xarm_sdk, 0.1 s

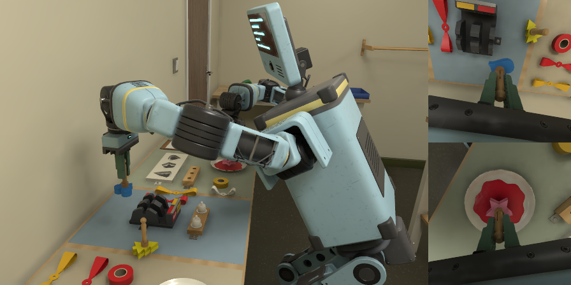R 411 -120 77, -1 -1 -100, 35 94 -1, 13. L 485 440 182, -1 1 -100, -21 98 1, 14. Base. Camera -102 1080 575, 41 -85 -34, -90 -44 2
right.set_servo_cartesian([411.3, -119.8, 77.5, -179.6, -0.3, 159.7])
right.set_gripper_position(104)
left.set_servo_cartesian([484.6, 440.3, 181.5, 179.5, -0.3, -167.9])
left.set_gripper_position(106)
base.move(0.0, 0.0, 0.0)

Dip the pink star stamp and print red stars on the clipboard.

right.set_servo_cartesian([412.3, -119.5, 65.4, -179.7, -0.1, 159.7])
right.set_gripper_position(0)
left.set_servo_cartesian([484.5, 440.3, 181.6, 179.5, -0.3, -167.9])
left.set_gripper_position(0)
base.move(-0.1, 0.0, 0.0)
